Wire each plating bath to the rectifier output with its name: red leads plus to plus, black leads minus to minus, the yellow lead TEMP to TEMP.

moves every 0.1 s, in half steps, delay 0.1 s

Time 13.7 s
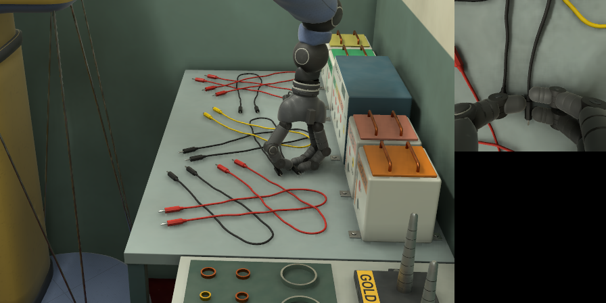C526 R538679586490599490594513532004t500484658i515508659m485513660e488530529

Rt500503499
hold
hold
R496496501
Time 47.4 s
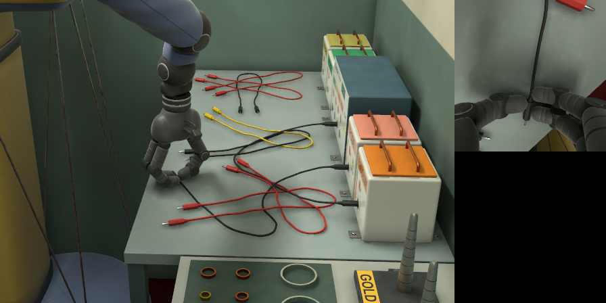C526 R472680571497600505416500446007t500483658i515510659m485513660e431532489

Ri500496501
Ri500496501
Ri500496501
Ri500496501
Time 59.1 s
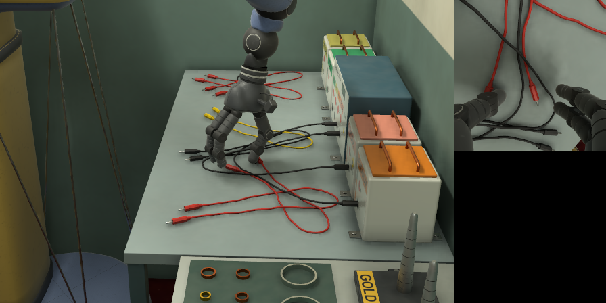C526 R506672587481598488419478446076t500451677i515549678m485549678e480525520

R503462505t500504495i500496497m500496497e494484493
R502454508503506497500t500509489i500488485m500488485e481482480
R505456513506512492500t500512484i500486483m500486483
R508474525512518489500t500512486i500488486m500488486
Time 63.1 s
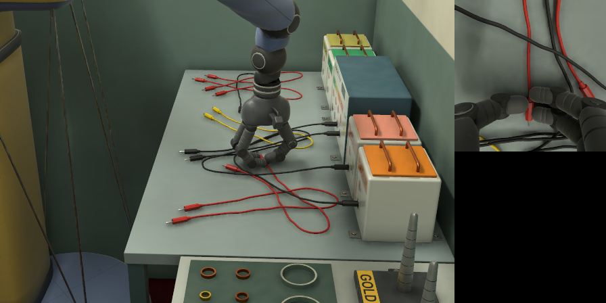C526 R521680593499600507403500475001t500487657i515508658m485512659e471534513

hold
Rt500520487m500483490
hold
R498480500500504500500
R498444500500512500500
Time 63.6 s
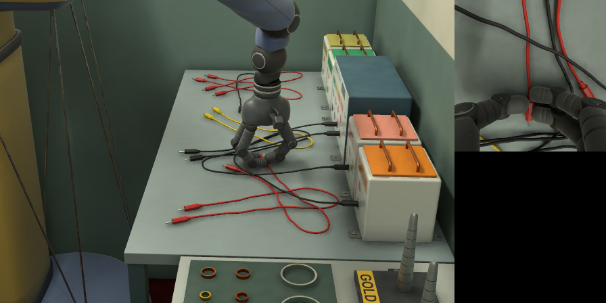C526 R521678593499600507403500476001t500487657i515508659m485512659e470533512

R500418500500532500500t500520486i500482489m500482490
R498416500500560500500e470468472
R503424495500580500500e471476476
R508434490498588500500e477482481
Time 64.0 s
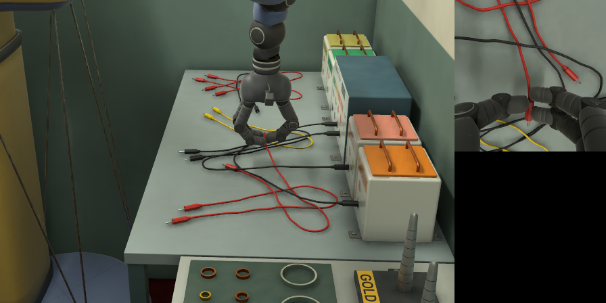C526 R521664593502600508400501508000t500487658i515508659m485512659e466528508

R517446479499588502500e480488485
R525460467500586502500e480492486
R531474459500588500500e483498490
R534486454498588500500e490502494
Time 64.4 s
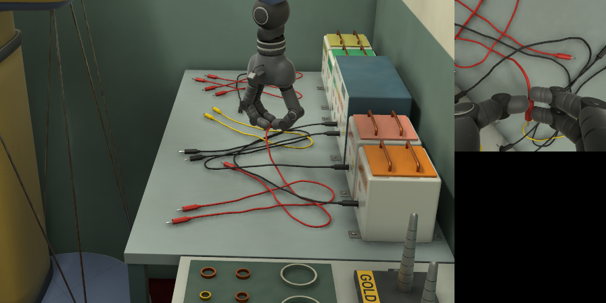C526 R527653585505600505432500573000t500487658i515508659m485512659e460524504

R540494455499588502500e498506499
R543500456500588502500e500514502
R556510461500576500500e510514508
R576522466498558499500e533520525
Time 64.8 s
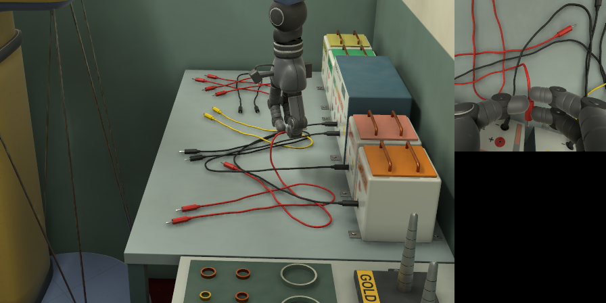C526 R537654575506600502488498599000t500487658i515508659m485512659e461526504

R581528477498536499500e543520532
R570526491498516500500
R545518499
R517506502
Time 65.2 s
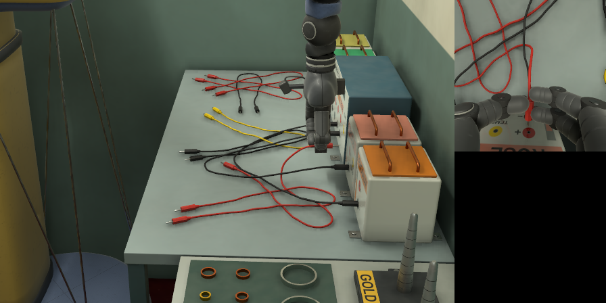C526 R552660572505600500505499600000t500487658i515508659m485512659e469529511

hold
hold
R499496502500500498500
Rt500518488i500484491m500484491
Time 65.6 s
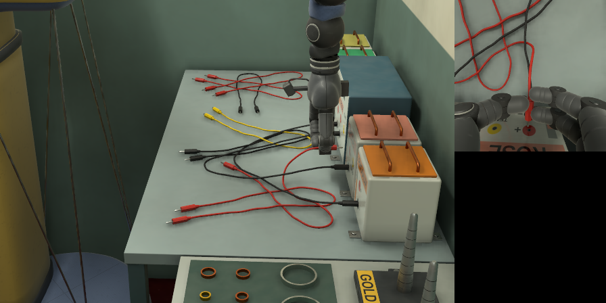C526 R552660572506600500504499600000t500487658i515508659m485512659e469530511

Rt500515490i500487493m500487493
R503498503500498500500
R505500503499496502500
R507500504499496504500
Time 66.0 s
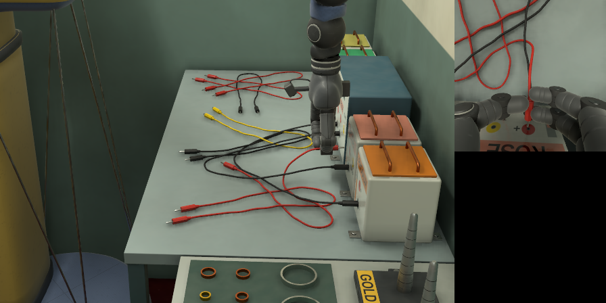C526 R553661572505600500503500600001t500487658i515507660m485512660e470530512

R509500504
R511502503500498500500
R509502502
R508502500
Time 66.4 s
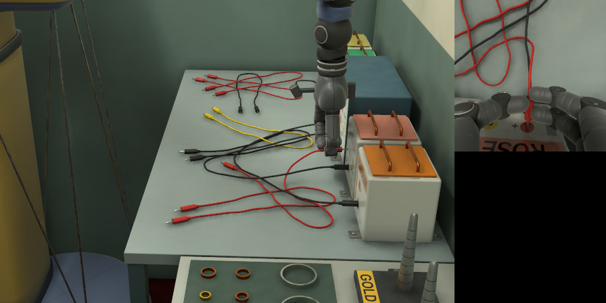C526 R555662572504600500501500600001t500487658i515507660m485512660e472530514

R508500500
R509498502
R509496502t500517490i500486492m500486493
R511496503t500519487i500484490m500484491
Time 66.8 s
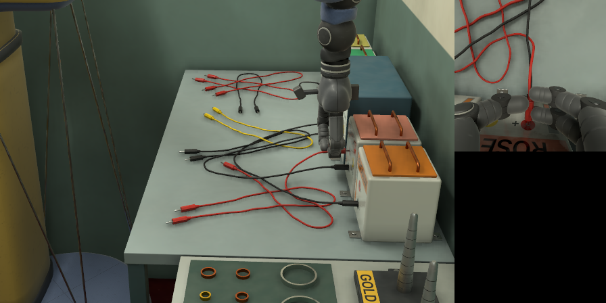C526 R557662572504600500501500600001t500487658i515507660m485512660e473531515

R513494503t500521486i500482489m500482490
R515492502t500522485i500481488m500481489
R517492502
R519490501
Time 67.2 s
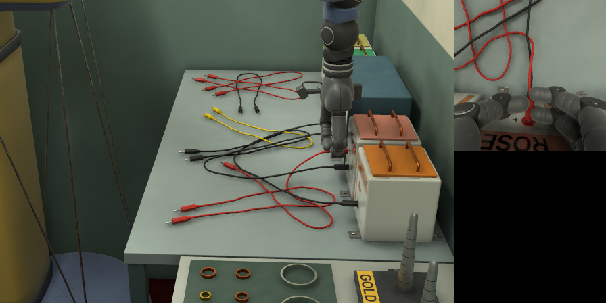C526 R558662572504600500501500600000t500487659i515508660m485512660e474531515

R517490502
R515490502
hold
hold
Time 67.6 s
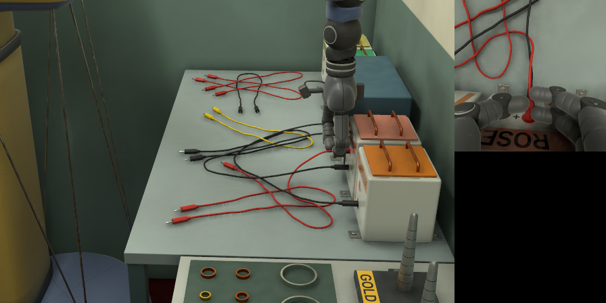C526 R559661572503600500501500600000t500487659i515508660m485512661e475531516

R509492502t500520485i500482489m500482489
R503492503t500510492i500493494m500491494
R501492504t500497499i500506499m500503498
Rt500491501i500512500m500508500
Rt500491501i500513500m500509500
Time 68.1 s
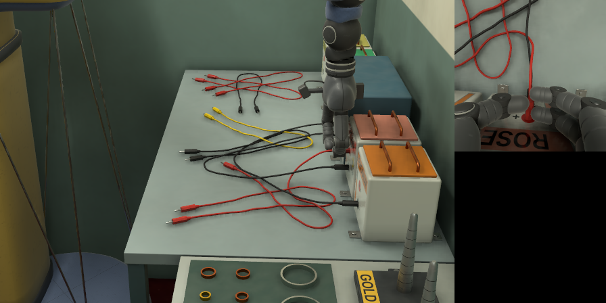C526 R559661572504600500501500600002t500486659i515509660m485512660e475531516

R495490503t500492501i500509501
R482470502t500498499i500504500m500505500e491482490
R464450503t500500499m500501500
R429448506500494500500i500499500
